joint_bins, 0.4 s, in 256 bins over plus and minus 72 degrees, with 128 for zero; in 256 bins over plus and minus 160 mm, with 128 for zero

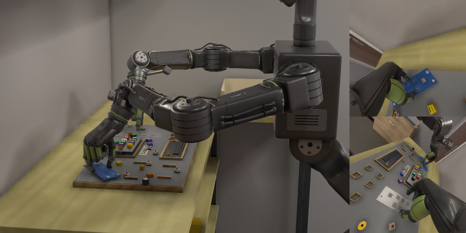R joints 83 39 -81 73 116 -74 -64, 536 -156 56, 0 0 -100, -5 100 0, 29, tips 15 17 125, 15 77 126, 6 44 74, -10 40 66, -21 39 60. L joints 79 37 -81 92 47 -92 90, 578 210 37, -3 -4 -100, -80 -59 4, 22, tips 15 -19 125, 15 -68 126, 6 -44 69, -10 -40 61, -21 -40 55. Torso joints 335. Base. Camera 174 1693 581, 13 -96 -26, -99 -13 0

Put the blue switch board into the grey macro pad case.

128 128 128 128 128 128 128 75 128 128 128 128 128 128 128 128 128 128 128 128 128 128 128 130 128 129 128 129 126 127 17 128 128 128 128 128 128 128 128 124 128 128 127 127 128 126 128 128 128 128
